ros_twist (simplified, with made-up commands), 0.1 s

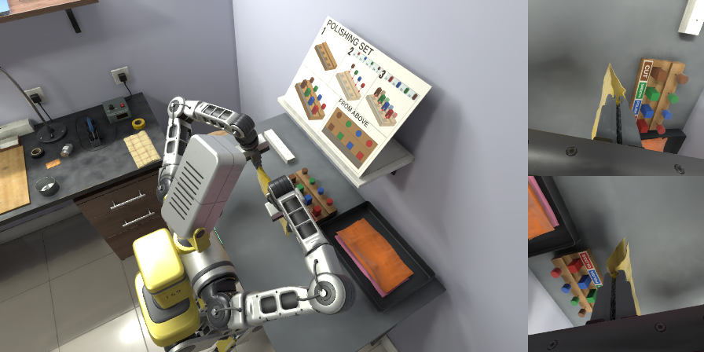R 342 -44 981, 22 11 -97, -97 8 -21, 2. L 358 193 981, 21 -6 -98, 97 -7 22, 2. Base. Camera 11 -500 1881, 30 55 -78, 88 -48 -1

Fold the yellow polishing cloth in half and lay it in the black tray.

right_twist: {linear: {x: 0.011, y: -0.199, z: 0.014}, angular: {x: 0.01, y: -0.08, z: 0.04}}
right_gripper: {position: 0.003}
left_twist: {linear: {x: 0.000, y: -0.199, z: -0.001}, angular: {x: 0.01, y: -0.08, z: 0.04}}
left_gripper: {position: 0.003}
cmd_vel: {linear: {x: 0.000, y: 0.000}, angular: {z: 0.00}}
